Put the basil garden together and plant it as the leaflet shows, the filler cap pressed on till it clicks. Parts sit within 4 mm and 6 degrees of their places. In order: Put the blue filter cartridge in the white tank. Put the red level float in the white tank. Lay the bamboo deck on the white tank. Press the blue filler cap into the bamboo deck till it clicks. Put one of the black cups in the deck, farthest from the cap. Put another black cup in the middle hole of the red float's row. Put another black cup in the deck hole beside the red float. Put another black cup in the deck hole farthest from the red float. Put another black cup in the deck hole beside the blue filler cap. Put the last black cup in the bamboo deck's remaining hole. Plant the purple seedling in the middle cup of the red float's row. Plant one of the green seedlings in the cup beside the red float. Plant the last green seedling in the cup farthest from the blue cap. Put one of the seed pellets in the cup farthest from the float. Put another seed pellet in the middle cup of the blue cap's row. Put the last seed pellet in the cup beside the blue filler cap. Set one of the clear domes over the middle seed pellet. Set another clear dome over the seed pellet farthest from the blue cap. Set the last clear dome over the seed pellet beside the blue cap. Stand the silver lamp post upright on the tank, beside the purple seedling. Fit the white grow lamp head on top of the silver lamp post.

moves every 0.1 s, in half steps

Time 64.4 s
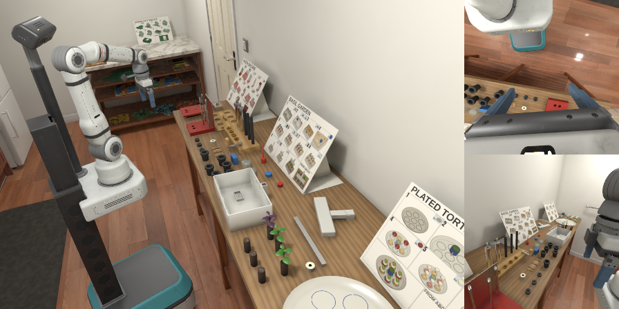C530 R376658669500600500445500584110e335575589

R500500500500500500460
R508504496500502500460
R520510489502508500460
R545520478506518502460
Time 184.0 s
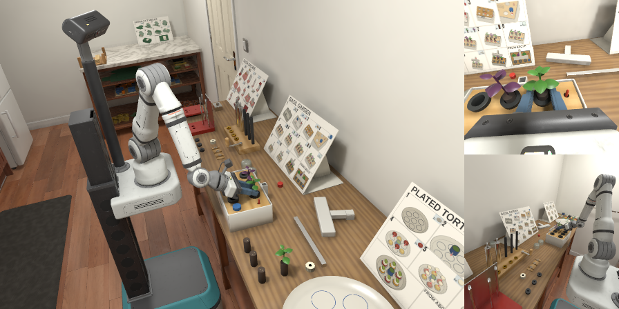C530 R499701528585549520523500403033e419590550

R463478491
R443466487
R436464483498500500500
R459472469488498503500
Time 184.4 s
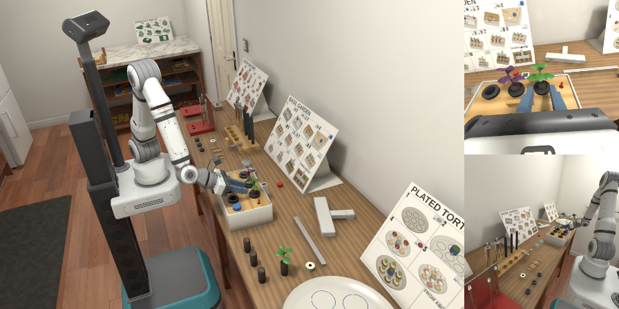C530 R488694525585549520523500403033e410586553

R488484453475494508513
R516496438458488513500
R528500431445484518500
R529502433439482521500
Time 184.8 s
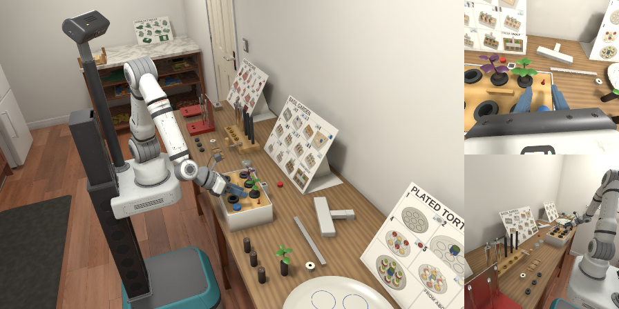C530 R490693513579560510532474409043e409585555

R528502437438480524500
R526502440438480526500
R527502442441478527500
R525502444443476529500
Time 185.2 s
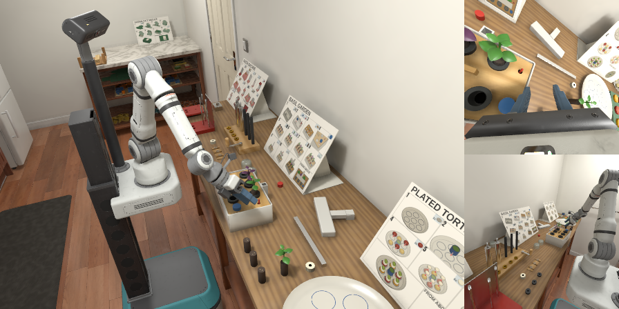C530 R496693500566574491552446435046e412585556

R522502447448476529500
R518502454455480528500
R515500461461482526500
R515500468468484522500
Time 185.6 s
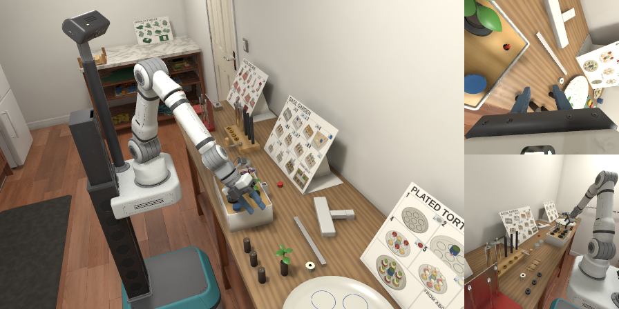C530 R500694490553581474573441466046e417587556

R512500472474486519500
R510500475478488518500
R509498477480490517500
R508500475480490517500
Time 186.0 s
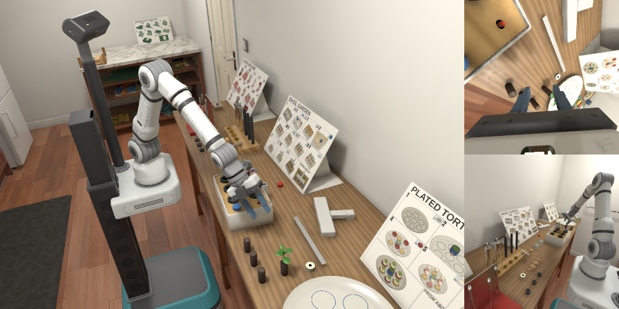C530 R503694484545582464583447483046e421589555

R508500475480488517500
R511500470478486520500
R512500466475484525500
R518500454469482532500
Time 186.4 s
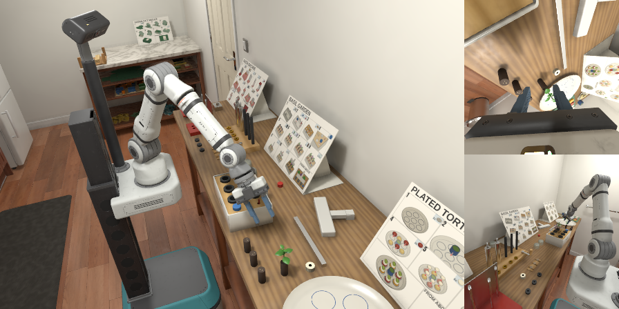C530 R505694478537581455591459500046e425591553

R524502447465478540500
R528508437464476544500
R529514435465478544500
R523520451477486531500
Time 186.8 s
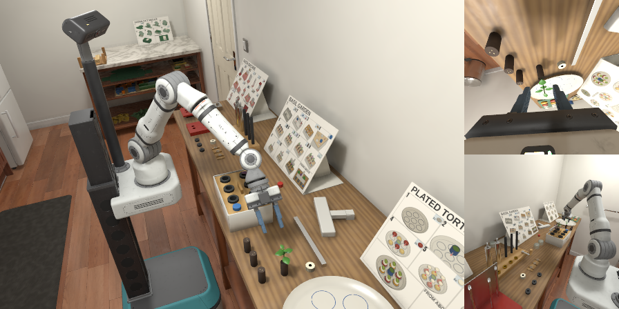C530 R511696465521576439597491523046e436600549

R514524472487492515500
R503514487
R499506496
R500500500
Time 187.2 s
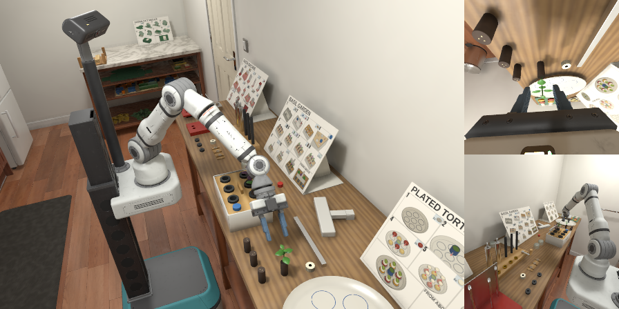C530 R513699461518574436596499527046e440604546

hold
hold
hold
R502508491
R504520483500502502500
